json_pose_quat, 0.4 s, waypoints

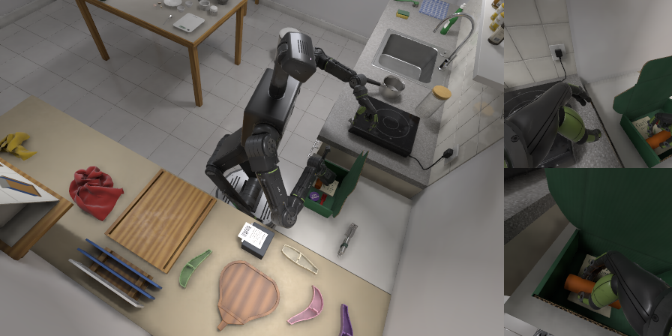R 374 7 48, -8 42 -91, 98 -13 -15, 24, tips 14 21 125, 24 59 125, 6 62 126, -10 44 56, -22 42 51. L 455 236 253, 3 -58 -81, -97 16 -15, 59, tips 15 -10 125, 24 -84 126, 7 -84 125, -10 -40 66, -22 -39 59. Base. Camera 141 -795 1240, -10 50 -86, 93 35 9
{"right": {"position": [0.374, 0.007, 0.048], "rotation": [0.191, -0.745, -0.631, -0.104], "gripper": 0.024, "thumb": [0.014, 0.021, 0.125], "index": [0.024, 0.059, 0.125], "middle": [0.006, 0.062, 0.126], "ring": [-0.010, 0.044, 0.056], "little": [-0.022, 0.042, 0.051]}, "left": {"position": [0.455, 0.236, 0.253], "rotation": [0.180, 0.597, -0.741, 0.249], "gripper": 0.059, "thumb": [0.015, -0.010, 0.125], "index": [0.024, -0.084, 0.126], "middle": [0.007, -0.084, 0.125], "ring": [-0.010, -0.040, 0.066], "little": [-0.022, -0.039, 0.059]}, "base": [0.000, 0.000, 0.000]}

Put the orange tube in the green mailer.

{"right": {"position": [0.374, 0.008, 0.044], "rotation": [0.190, -0.746, -0.630, -0.102], "gripper": 0.038, "thumb": [0.015, 0.014, 0.124], "index": [0.024, 0.072, 0.125], "middle": [0.007, 0.073, 0.126], "ring": [-0.010, 0.043, 0.058], "little": [-0.022, 0.041, 0.053]}, "left": {"position": [0.456, 0.236, 0.252], "rotation": [0.177, 0.602, -0.738, 0.248], "little": [-0.021, -0.039, 0.058]}, "base": [0.001, 0.000, 0.001]}
